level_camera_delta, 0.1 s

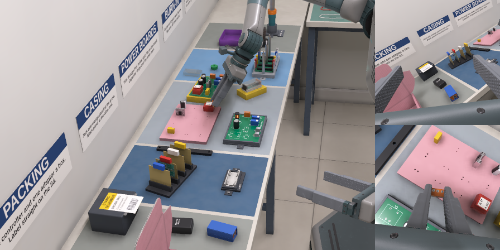R 33 996 1766, -53 85 -8, -15 -1 99, 22. L 253 834 1042, -77 7 64, 63 28 73, 128. Base. Camera 1871, -4 53 85, 100 7 0

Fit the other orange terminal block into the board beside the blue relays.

R529497505500478499478 L500500500500500500500 B500500500
